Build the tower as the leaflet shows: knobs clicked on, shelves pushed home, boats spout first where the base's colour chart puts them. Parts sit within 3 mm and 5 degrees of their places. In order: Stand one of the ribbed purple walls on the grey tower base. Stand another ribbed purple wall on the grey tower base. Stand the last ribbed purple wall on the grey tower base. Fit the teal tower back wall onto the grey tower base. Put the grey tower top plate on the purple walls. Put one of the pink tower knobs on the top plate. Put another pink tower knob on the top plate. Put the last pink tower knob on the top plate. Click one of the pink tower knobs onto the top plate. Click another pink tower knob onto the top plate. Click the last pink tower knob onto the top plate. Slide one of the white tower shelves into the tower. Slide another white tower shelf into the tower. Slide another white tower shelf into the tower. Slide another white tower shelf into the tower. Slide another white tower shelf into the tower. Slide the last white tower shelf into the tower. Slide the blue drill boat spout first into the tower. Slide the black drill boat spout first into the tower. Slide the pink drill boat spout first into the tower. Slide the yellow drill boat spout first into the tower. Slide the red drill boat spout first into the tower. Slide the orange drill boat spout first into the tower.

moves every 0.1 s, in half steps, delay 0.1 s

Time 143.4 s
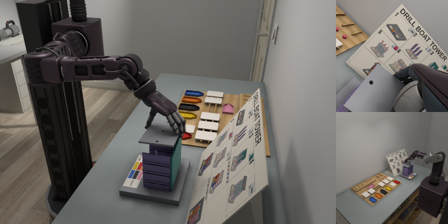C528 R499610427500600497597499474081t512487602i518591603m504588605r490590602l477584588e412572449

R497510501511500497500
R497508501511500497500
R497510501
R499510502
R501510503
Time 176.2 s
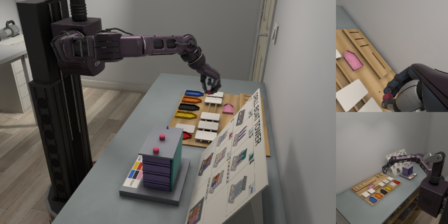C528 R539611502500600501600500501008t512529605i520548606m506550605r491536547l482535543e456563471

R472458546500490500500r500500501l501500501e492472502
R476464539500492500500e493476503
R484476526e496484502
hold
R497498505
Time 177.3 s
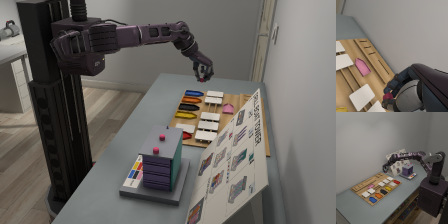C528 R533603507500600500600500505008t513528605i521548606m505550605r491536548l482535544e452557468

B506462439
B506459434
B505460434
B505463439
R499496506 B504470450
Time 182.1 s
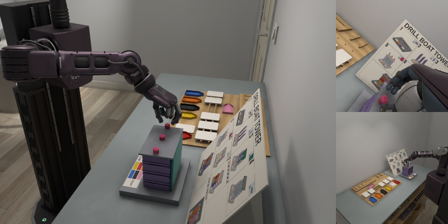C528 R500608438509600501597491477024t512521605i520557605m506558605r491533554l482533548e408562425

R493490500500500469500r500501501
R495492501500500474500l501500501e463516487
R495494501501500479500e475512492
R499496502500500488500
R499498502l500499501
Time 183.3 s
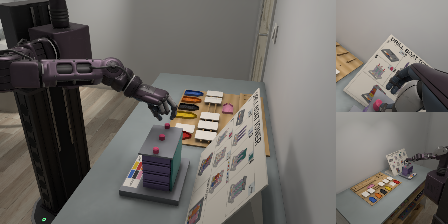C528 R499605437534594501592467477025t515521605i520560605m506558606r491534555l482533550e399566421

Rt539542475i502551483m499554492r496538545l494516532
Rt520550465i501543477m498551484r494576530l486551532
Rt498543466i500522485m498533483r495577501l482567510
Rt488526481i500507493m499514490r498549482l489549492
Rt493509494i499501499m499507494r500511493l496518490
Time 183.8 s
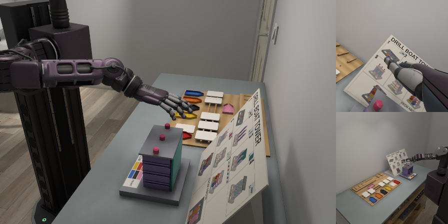C528 R499605437534594501592467477026t556581566i522617585m504621593r486610592l466589583e399566421

Rt498495504i495485512m499489507r500496503l498504496
Rt496483510i492458522m499449514r502465514l501487508
Rt487472510i493433518m501420491r504431498l509456508
Rt476465503i498441507m502432462r505430468l516438485
Rt476469495i501465498m500466460r504457456l513453468
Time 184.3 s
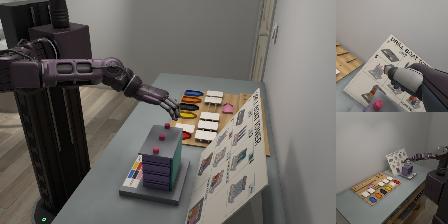C528 R499605437534594501592467477000t540565574i513563608m505555596r488559596l471566587e399566421

Rm500492481l509482468
Rm501499494
Ri500498499m501500497r500500496l501500494
R501504503t497497499i500497499
R498518503i500497499
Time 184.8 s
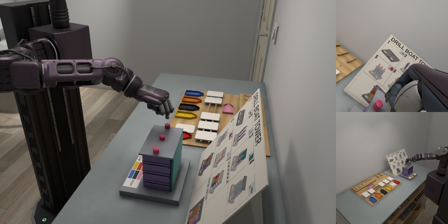C528 R499605437534594501592467477000t520539568i515541605m505537563r491534556l481533551e399566421

R498528503
R498528503i500499500
R498522503
R498524503500500500500
R500528500i500501500
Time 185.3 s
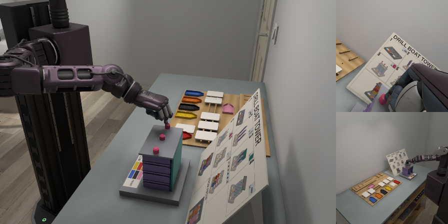C528 R499609438535594501591466477000t518537568i515539604m505537562r491534555l482533550e399569420

Ri500501500
Ri500502501
R504526498
hold
R505530496i499500500
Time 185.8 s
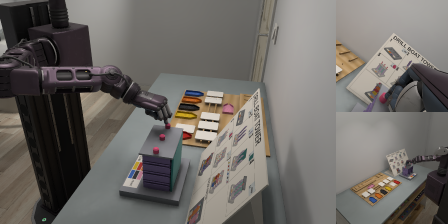C528 R499610438536593501591465477000t518537568i514542605m505537562r491534555l482533550e399570420

R506536494i500499500
R507540493
Ri500499500
hold
hold
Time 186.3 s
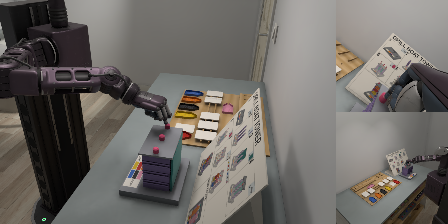C528 R499610437537593501590464477000t518537568i514541605m505537562r491534555l482533550e399571420

hold
R504516498
R503494499
R505484491
R500478481i500500499
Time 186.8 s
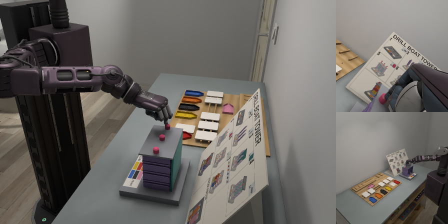C528 R499609437535594501591467477000t518537568i514540604m505537562r491534555l482533550e399570420

R488482458e478484498
R482492437i500501500e472488497
R484498438i500501501
R488500451
R492500474
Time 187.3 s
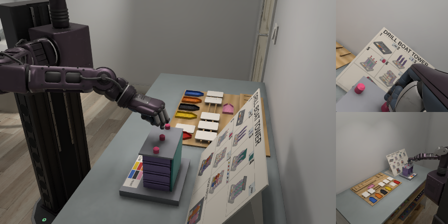C528 R496607424534594501591467477000t518537568i515539604m505537562r491534555l482533550e394567420

Ri500502501
hold
R501500503
R501502503
R501512503
R498522503
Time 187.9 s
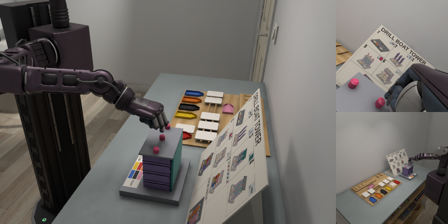C528 R496607421534594501591467477000t518537568i515541605m505537562r491534555l482533550e393567420

R499526502
R500524500
R500532500i500499500
R502538497i500498499
R502540497i500496499
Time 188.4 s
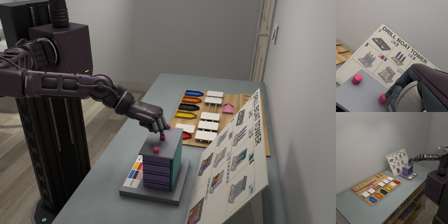C528 R496610422536593501591465477000t518537568i515543605m505537562r491534555l482533550e393570419

Ri500496499
Ri500494498
hold
R505536496i501494498
R504520498i501494498
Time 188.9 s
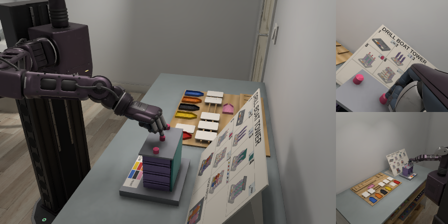C528 R495610422537593501590464477000t518537568i514542605m505537562r491534555l482533550e392570419

R502502501
R501490503
R498480503
R497480505i500498499
R497488505i500501500
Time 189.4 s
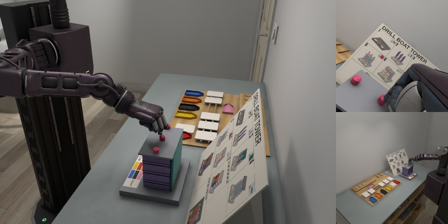C528 R496608421534594501591467477000t518536568i515537603m505537562r491534555l482533550e392569419

hold
Rt500501500
R501500503
R502508501
R502518501
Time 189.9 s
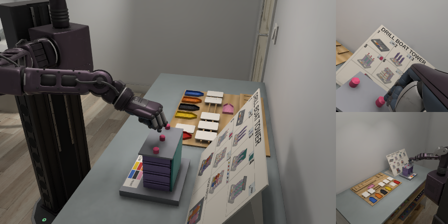C528 R495607422534594501591467477000t518536568i515536603m505537562r491534555l482533550e392568419

R502524501
R502524501
R500526500
R502534497i499502501
R503542495
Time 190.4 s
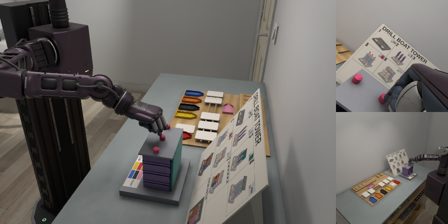C528 R495610422536593501591465477000t518536568i515537603m505537562r491534555l482533550e393570419

R504550493i500502501
R504554493i499504501
hold
hold
R506530494
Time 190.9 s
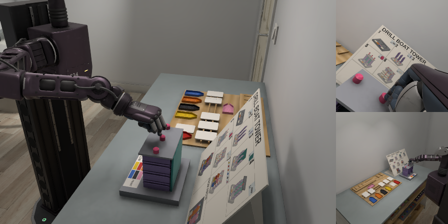C528 R495610422538593501590463478000t518537568i515538604m505537562r491534555l482533550e392571419

R504510498i499505502
R505492499i499503501
R503480502i499504501
R501478505i499505501
Ri500502501
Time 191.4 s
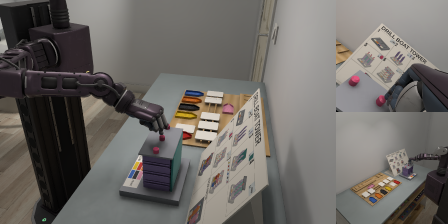C528 R496608421534594501591467477000t518537568i515540604m505537562r491534555l482533550e392569419

hold
Ri500499500
Ri500499500
hold
hold
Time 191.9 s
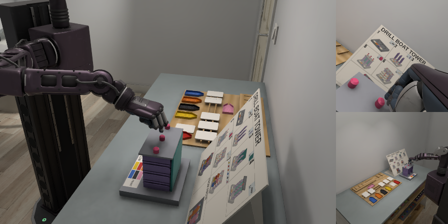C528 R496607421534594501591467477000t518537568i515540605m505537562r491534555l482533550e392569419

R501502503
hold
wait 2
R498508503
R496520502
R497524501
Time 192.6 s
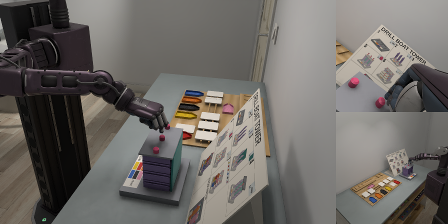C528 R496608422534594501591467477000t518537568i515540605m505537562r491534555l482533550e392569419

R500522500
R501528498
R502536497
R503544495
R504552493
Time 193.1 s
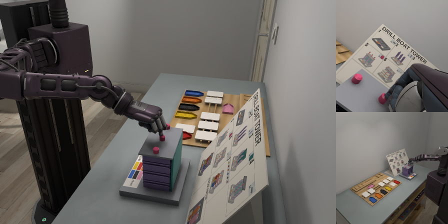C528 R495610422537593501591465477000t518537568i514541605m505537562r491534555l482533550e392571419

R506554494i500498499
hold
Ri500496499
Ri501495498
R506550494i501495498
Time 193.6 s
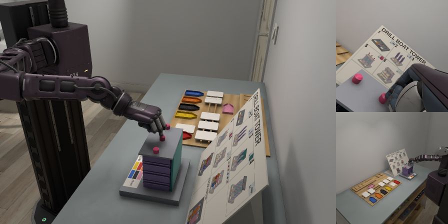C528 R495610422538592501590463478000t518537568i514542605m505537562r491534555l482533550e392572419

R505532496i500497499
R503510499
R501494503i501496499
R500480507
R499478506i500498499
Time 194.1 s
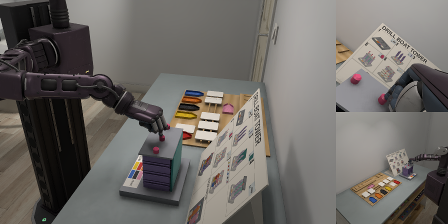C528 R495609421535594501591467477000t518537568i515539604m505537562r491534555l482533550e392571419

R499488506i500501500
hold
Ri499504501
hold
R501510503i500501501
R502520501i500501501
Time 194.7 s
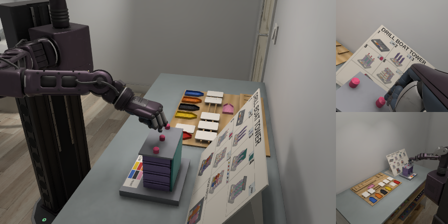C528 R495607422534594501591467477000t518537568i515539604m505537562r491534555l482533550e392570419

R500524500
R500524500i500501500
R500526500
R501536498
R503544495
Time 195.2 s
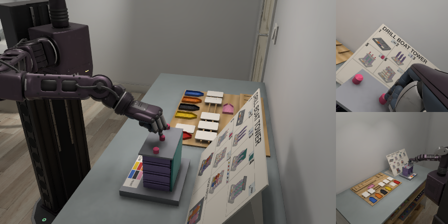C528 R495610422536593501591465477000t518537568i515540604m505537562r491534555l482533550e392572419

R501550494
R502552492i499500500
R504552493i499501500
hold
hold
R504530498
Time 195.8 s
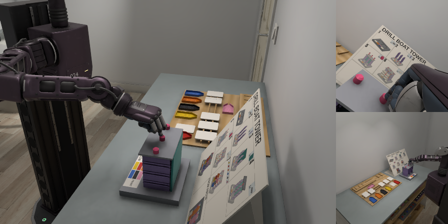C528 R495610422538592501590463478000t518537568i514541605m505537562r491534555l482533550e392573419

R503510499
R502492501
R498480503
R497478505
Ri500501500
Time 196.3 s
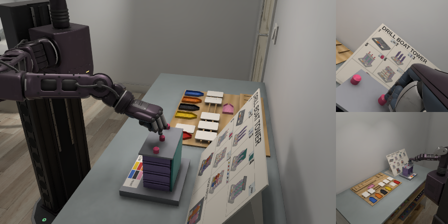C528 R495608421534594501591467477000t518537568i515539604m505537562r491534555l482533550e392571419

hold
Ri500501500
Ri500501500
R500510500i500501500
R498520499i500501500
R498524499i499502501
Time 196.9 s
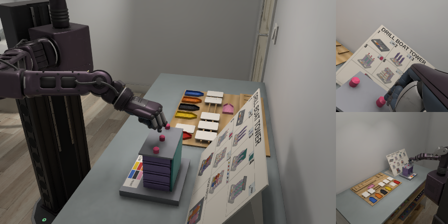C528 R495608422534594501591467477000t518537568i515538604m505537562r491534555l482533550e392571419

R500524500
R500526500i500502501
R503536499
R505544496i500502501
R505552496
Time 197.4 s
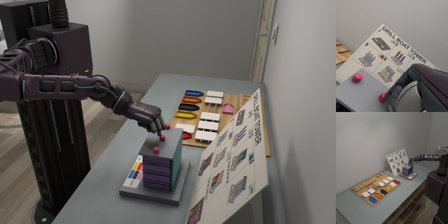C528 R494610422536593501591465477000t518537568i515540604m505537562r491534555l482533550e391573419

R506552494i499502501
Ri499501500
hold
hold
R507532497
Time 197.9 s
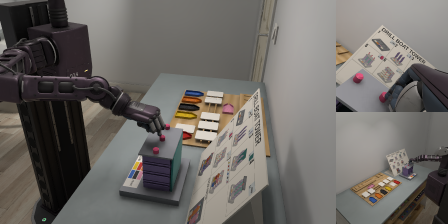C528 R494610422538592501590463477000t518537568i514541605m505537562r491534555l482533550e391574419

R505512499i500499500
R507494500i500499500
R505480503
R501478505
R499488506499500502500
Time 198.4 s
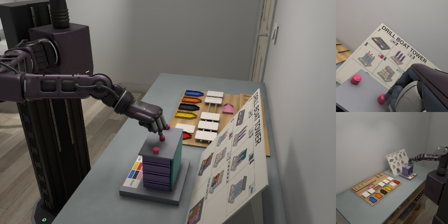C528 R495608421534594501591467477000t518537568i514540605m505537562r491534555l482533550e392572419

hold
hold
hold
hold
R499510502
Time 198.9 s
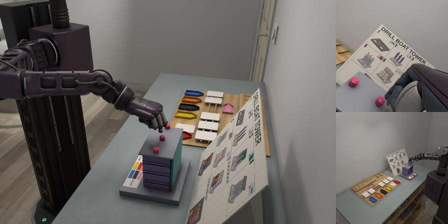C528 R495607421534594501592467477000t518537568i514540605m505537562r491534555l482533550e392571419

R499520502
R499526502
R502524501
R500528500
R501536498
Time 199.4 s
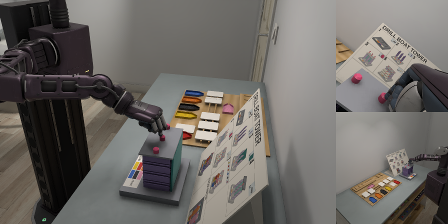C528 R495610421535594501591466477000t518537568i514541605m505537562r491534555l482533550e392573419

R502544497
R505552496
R506552494
hold
hold
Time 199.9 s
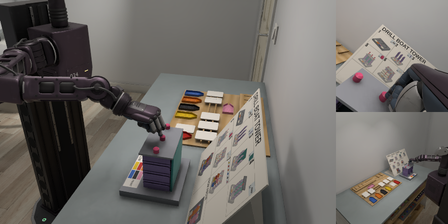C528 R494610422538593500590464477000t518537568i514543605m505537562r491534555l482533550e392574419

R508552495
R508548495i501497499
R507530497
R505510499i501496499
R505494503
R503480507i500495498
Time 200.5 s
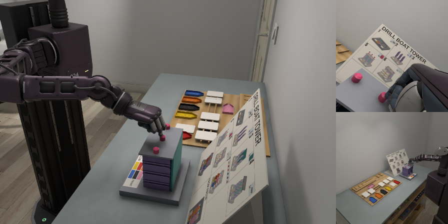C528 R495610421536593501591465477000t518537568i515541605m505537562r491534555l482533550e392574419

R500478507
R499488506500500500500i500501500
hold
hold
R502510501i500499500
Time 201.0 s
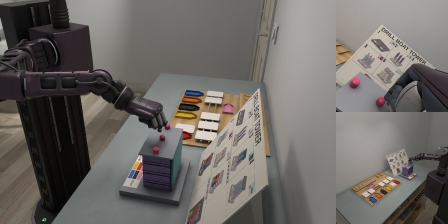C528 R495607422534594501592467477000t518537568i515538604m505537562r491534555l482533550e392572419

R502520501i500499500
R502526501i500501500
R502524501
R500526500
R501536498
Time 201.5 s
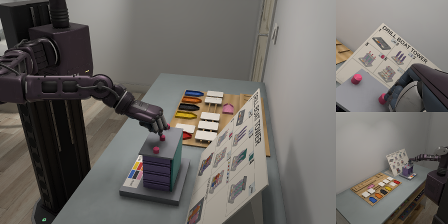C528 R495610422535594501591466477000t518537568i515538604m505537562r491534555l482533550e392574419

R502544497i499502501
R503552495
Ri499502501
Ri499502501
R509552494i500501500
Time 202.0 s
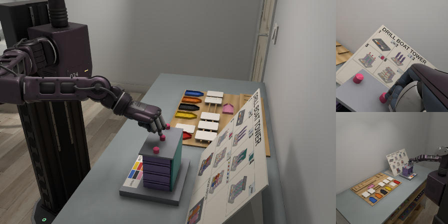C528 R495610422538593501590464477000t518537568i514541605m505537562r491534555l482533550e392575419

hold
R508548495
R505530496
R504508498
R504492498
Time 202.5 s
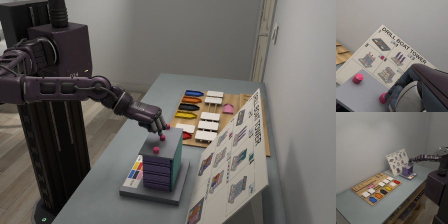C528 R495610422537593501591464477000t518537568i515540604m505537562r491534555l482533550e392575419

R503478499
R499478502i499503501
Ri500502501
hold
Ri500499500
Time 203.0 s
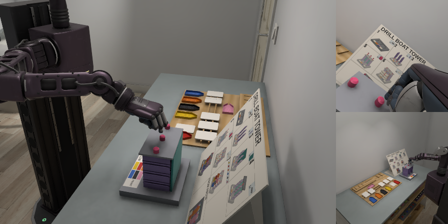C528 R495607421534594501592467477000t518537568i514540605m505537562r491534555l482533550e392573419

Ri500499500
hold
R500504504
R500516504
R499522502
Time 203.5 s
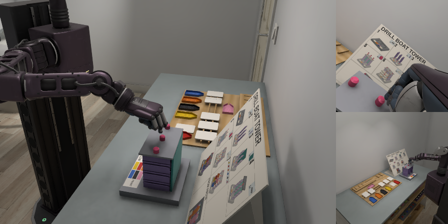C528 R495608421534594501592467477000t518537568i515539604m505537562r491534555l482533550e392573419

R500524500
R500522500
R502532501
R503540499i500501500
R504548498i499501500
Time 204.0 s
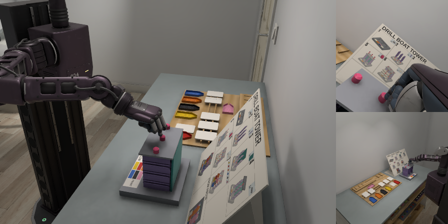C528 R495610422536593501591465477000t518537568i515540605m505537562r491534555l482533550e392575419

R505552496
hold
R506552494
hold
Ri500501500
R505540496
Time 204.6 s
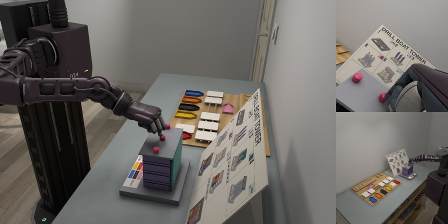C528 R495610422538593501590463477000t518537568i514540605m505537562r491534555l482533550e392576419

R504516498
R502496497
R501482494
R496476476
R488482451i500501500
